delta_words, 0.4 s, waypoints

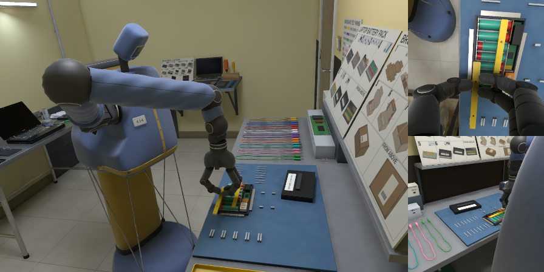R 5 591 930, -1 100 -1, 97 1 -25, 7, tips 0 -16 159, 15 14 160, -15 13 160. Base. Camera 1454, -4 36 93, 99 10 0

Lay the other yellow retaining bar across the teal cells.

R right 30 down 5 away 65 tipaway 0 close 7t500505497i500496498m500496498 B500500500
